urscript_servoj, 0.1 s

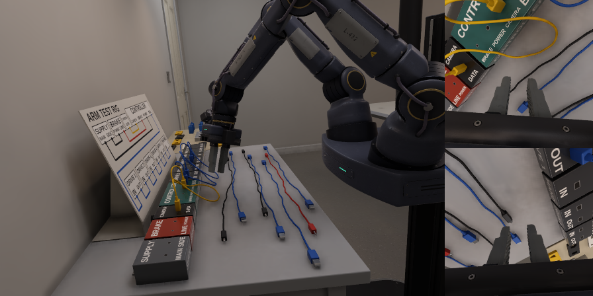R joints -17 43 -34 96 -35 40 -48, 512 -358 111, 8 -42 -90, 90 -35 24, 22. L joints -30 53 -3 89 -45 49 3, 529 27 112, 25 19 -95, -78 -54 -32, 22. Torso joints 536. Base. Camera 505 812 371, 0 -97 -25, -99 2 -10
servoj([-0.2944, 0.7572, -0.5878, 1.6669, -0.6097, 0.6978, -0.8334]) # right
rq_move(204) # right
servoj([-0.5207, 0.9184, -0.0530, 1.5486, -0.7768, 0.8548, 0.0514]) # left
rq_move(204) # left
set_torso([0.536])
set_base([0.000, 0.000, 0.0000])

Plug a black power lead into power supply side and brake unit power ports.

servoj([-0.3176, 0.7959, -0.6116, 1.6688, -0.6824, 0.7334, -0.8809]) # right
servoj([-0.4351, 0.9167, -0.0289, 1.5281, -0.7926, 0.9923, -0.2377]) # left
